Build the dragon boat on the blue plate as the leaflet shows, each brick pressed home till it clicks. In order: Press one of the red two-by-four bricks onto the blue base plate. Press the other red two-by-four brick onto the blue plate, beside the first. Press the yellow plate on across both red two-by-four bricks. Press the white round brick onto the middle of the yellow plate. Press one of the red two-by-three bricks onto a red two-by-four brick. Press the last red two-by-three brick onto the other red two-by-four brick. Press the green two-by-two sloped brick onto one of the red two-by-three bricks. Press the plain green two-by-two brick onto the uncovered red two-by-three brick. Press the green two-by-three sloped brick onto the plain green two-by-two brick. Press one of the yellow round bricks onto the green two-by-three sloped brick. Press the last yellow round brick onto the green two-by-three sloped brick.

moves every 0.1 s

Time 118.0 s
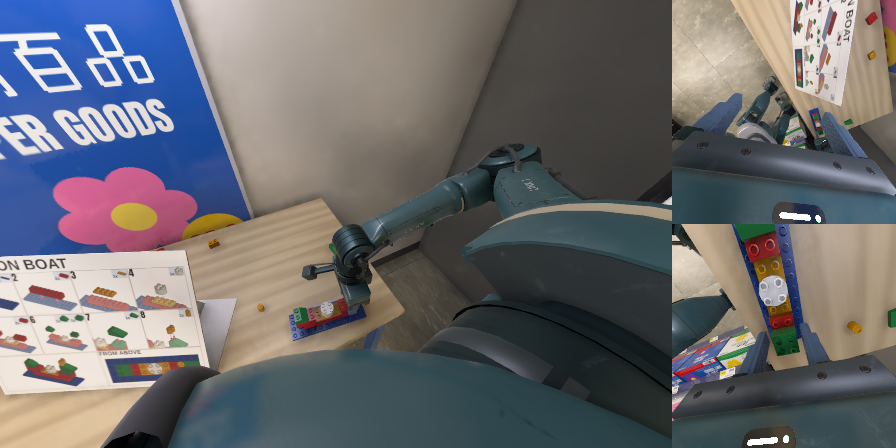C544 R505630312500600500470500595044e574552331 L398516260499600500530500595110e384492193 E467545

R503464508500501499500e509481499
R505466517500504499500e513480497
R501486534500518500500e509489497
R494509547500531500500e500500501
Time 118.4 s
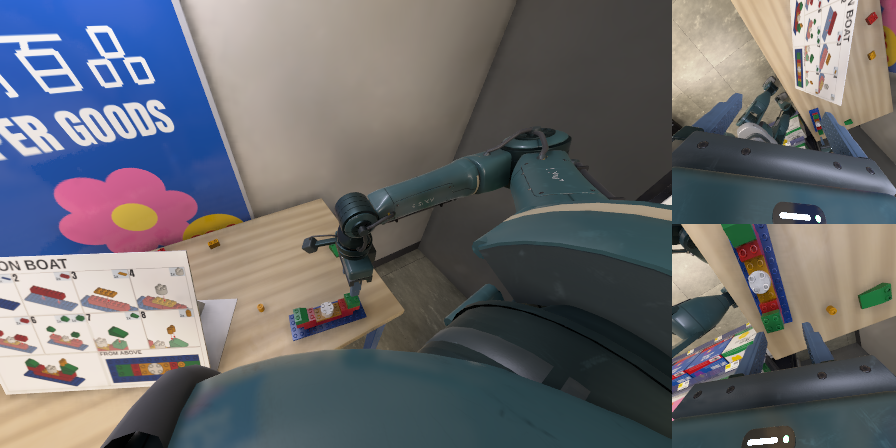C544 R506618320500600501481500598050e578545331 L398516260499600500530500595110e384492193 E467545

R490517553500538500500e491506504
R488516552501540500500e485507506
R487514550501540500500e482506507
R488514549501540500500
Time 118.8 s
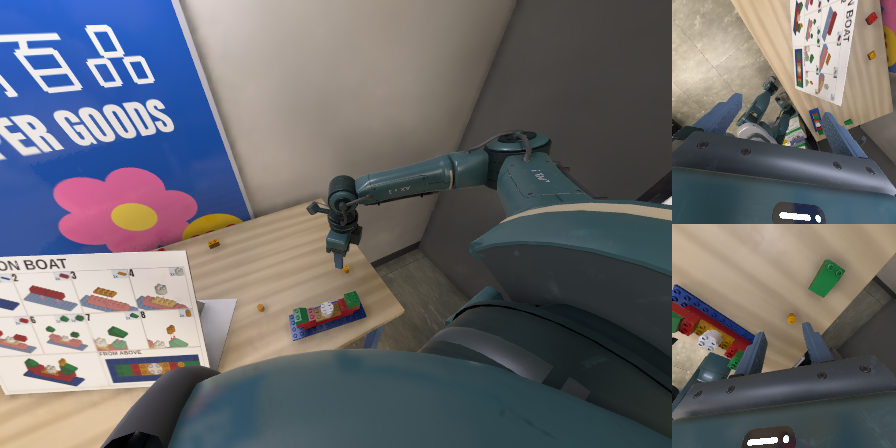C544 R502625342501600500539500592050e573548333 L398516260499600500530500595110e384492193 E467545

R487516550501539501500
R488518547501537500500
R491518537501529500500
R494516525501519500500
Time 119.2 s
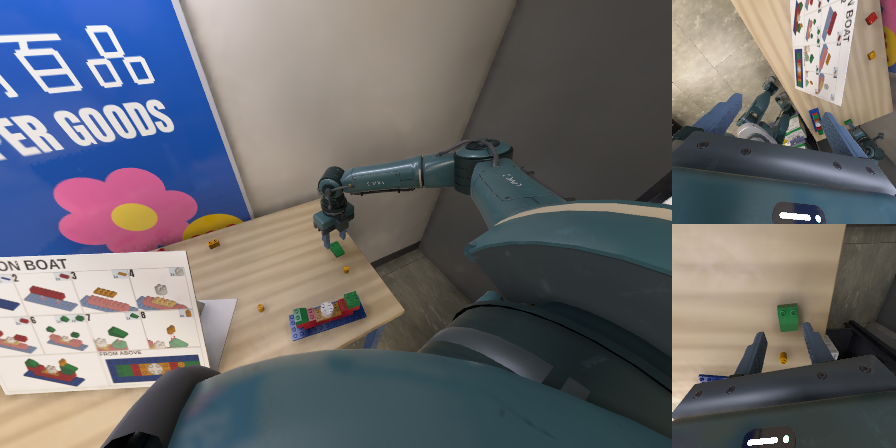C544 R497632362501600500581500559050e562553335 L398516260499600500530500595110e384492193 E467545

R497510512501510500500
hold
hold
hold
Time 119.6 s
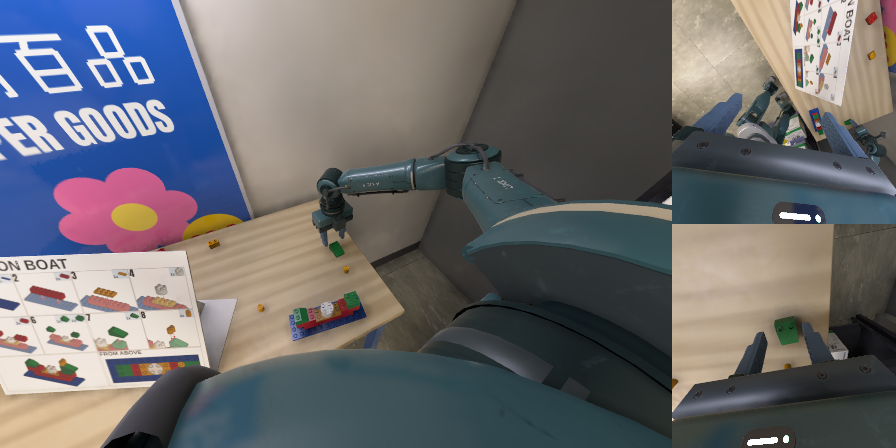C544 R496634365501600500586499552050e560554336 L398516260499600500530500595110e384492193 E467545

hold
R501510501500500500496
R502520501
R502522500
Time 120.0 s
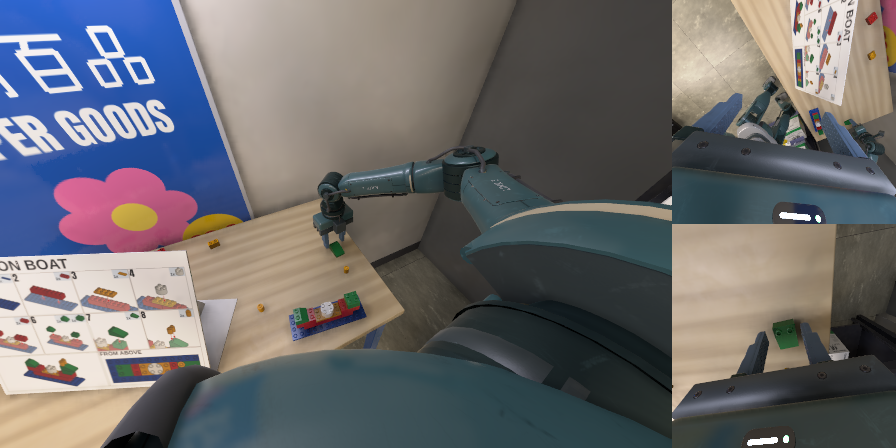C544 R496639366501600500586499552046e559556336 L398516260500600500530500595110e384492193 E467545

R501518500
R500511500
hold
hold
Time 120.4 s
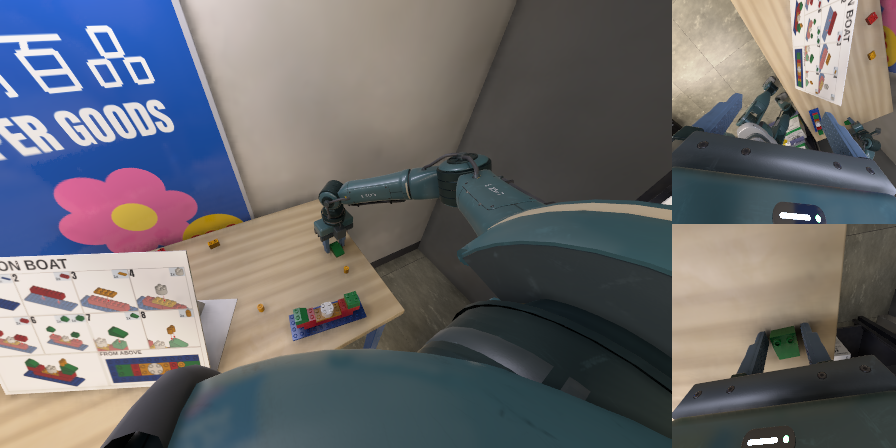C544 R496644366501600500586499552046e558558335 L398516260499600500530500595110e384492193 E467545

R500500499500500500460
R500500499500500500460
R500500500500500500460
R501500501500500500463
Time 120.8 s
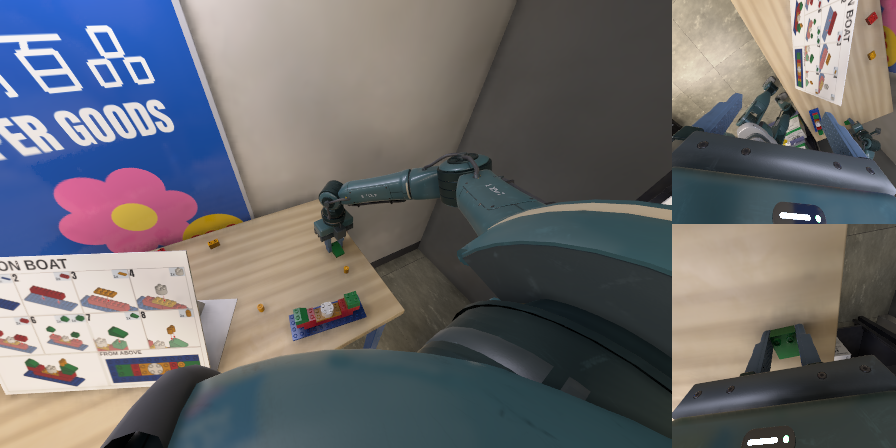C544 R497644365501600500586499552031e558558335 L398516260500600500530500595110e384492193 E467545

hold
R500500500
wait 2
R501489494500495500500
R502477485500489500500
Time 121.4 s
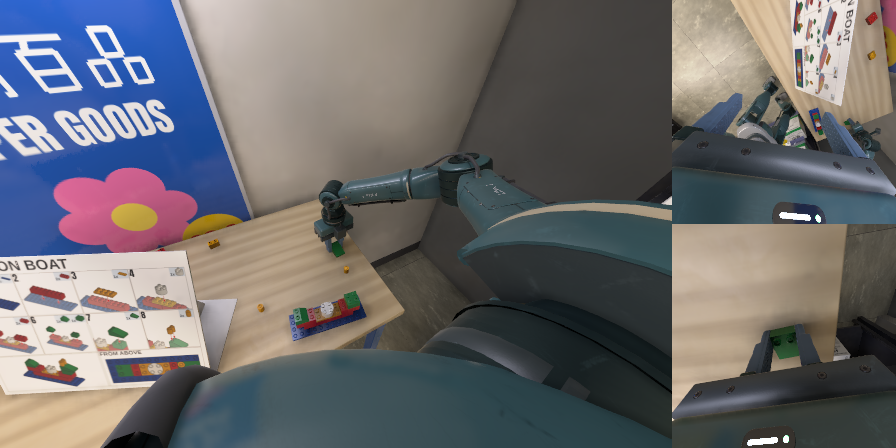C544 R497642364501600500584499554031e559558335 L398516260500600500530500595110e384492193 E467545

R505470470500479500500
R508471457500469500500e525481497
R509475449499464500500
R509479446499462499500
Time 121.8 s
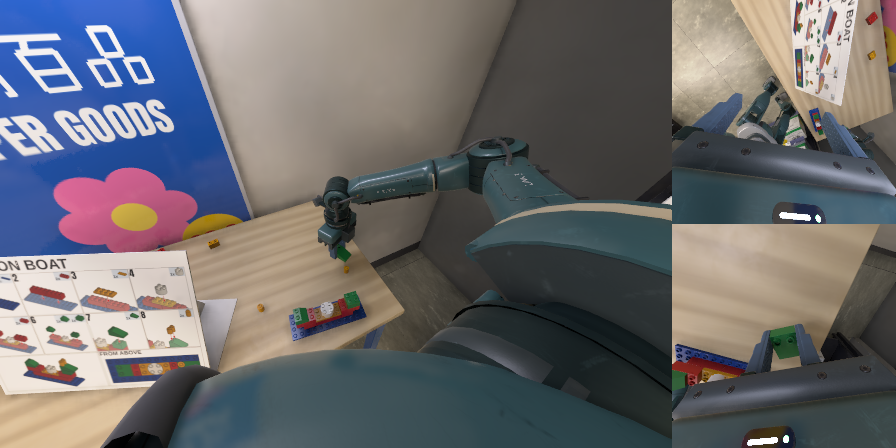C544 R500630347500600501555499584031e570550334 L398516260500600500530500595110e384492193 E467545

R509483446499461499500
R509485445499461499500
R510489446499462499500
R509494449499463500500
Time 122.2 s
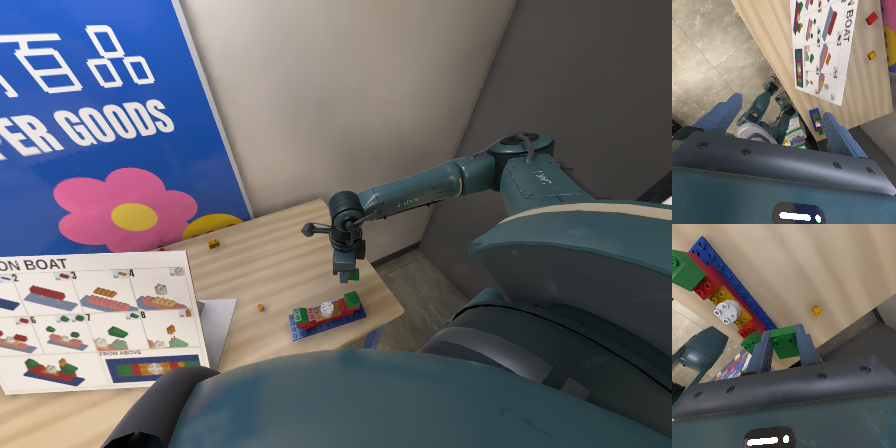C544 R504623324501600501500499600031e576548332 L398516260500600500530500595110e384492193 E467545

R507503461499472500500e500501500
R504510476499483500500e496501502
R501508489499492500500e496503501
hold
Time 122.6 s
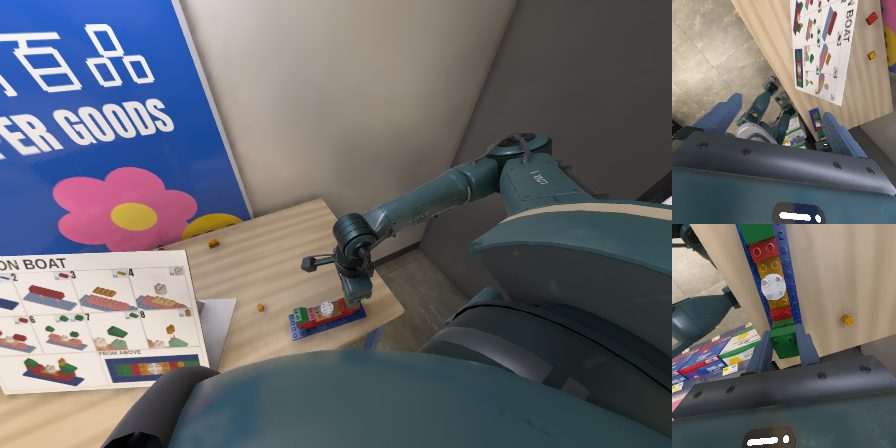C544 R506625312500600500470500595031e575548332 L398516260500600500530500595110e384492193 E467545

R500500500500500500500
hold
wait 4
R500501501
R500503501
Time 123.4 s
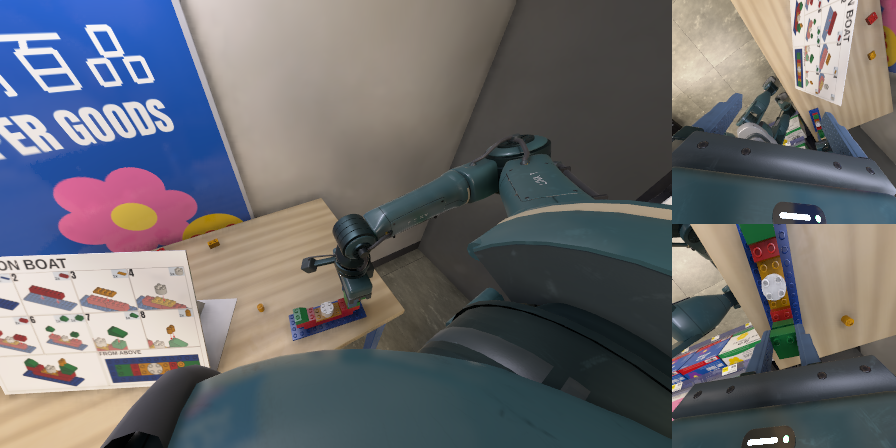C544 R506626312500600500470500595031e575549332 L398516260500600500530500595110e384492193 E467545

R501505501
R500507500
R500509500
hold
